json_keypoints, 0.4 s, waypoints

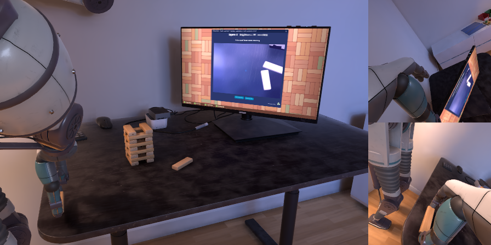R 183 -265 47, -1 0 -100, 17 99 -1, 45, tips 22 13 153, 22 103 155, 9 54 85. L 814 32 599, 0 0 -100, -100 0 0, 119, tips 21 14 152, 30 -130 154, 6 -130 154. Camera 142 -918 424, 47 82 -32, 86 -50 -1
{"right": {"points": [184.6, -264.4, 166.8, 177.8, -297.1, 47.0, 188.8, -232.5, 46.7], "thumb": [21.7, 12.8, 153.4], "index": [21.7, 103.3, 154.7], "middle": [8.8, 54.0, 84.5]}, "left": {"points": [814.6, 32.6, 719.4, 744.6, 32.5, 599.7, 883.6, 32.3, 599.1], "thumb": [21.4, 13.5, 151.9], "index": [29.9, -129.6, 153.6], "middle": [5.8, -130.1, 154.5]}}

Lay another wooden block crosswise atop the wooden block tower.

{"right": {"points": [238.0, -232.2, 219.5, 225.4, -256.0, 99.8, 248.9, -210.9, 99.1], "thumb": [22.4, 23.0, 153.1], "index": [22.3, 94.0, 154.5], "middle": [8.8, 55.2, 79.6]}, "left": {"points": [814.5, 32.9, 719.3, 744.5, 32.9, 599.6, 883.5, 32.6, 599.0], "thumb": [21.3, 13.5, 151.9]}}
